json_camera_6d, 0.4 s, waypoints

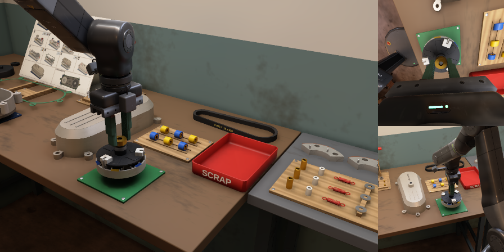R -159 26 833, -2 90 43, 63 -32 71, 30. Camera 497, 2 -90 -43
{"arm": {"position": [-0.159, 0.026, 0.833], "rotation": [-0.776, -0.289, 0.560, 0.630, -0.320, 0.708], "gripper": 0.030}}

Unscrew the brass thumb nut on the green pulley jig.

{"arm": {"position": [-0.159, 0.026, 0.833], "rotation": [-0.966, 0.092, -0.242, -0.258, -0.419, 0.870], "gripper": 0.000}}
